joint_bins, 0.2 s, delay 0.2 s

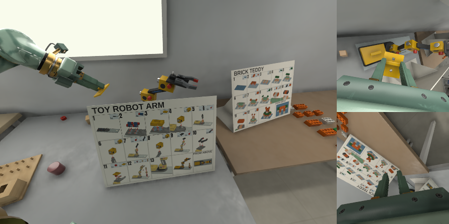R joints 115 98 -88 114 -90 67 88, 512 -422 215, 57 40 -72, -82 18 -55, 22. L joints 110 94 -76 110 -91 79 -3, 516 417 258, 53 -41 -74, -7 -89 45, 35. Torso joints 167. Base. Head 18 42. Camera 228 27 483, 70 23 -67, 32 -95 0

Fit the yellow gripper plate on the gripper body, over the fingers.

139 127 117 127 126 129 128 51 154 99 130 104 101 183 81 57 128 128 128 128 128 128
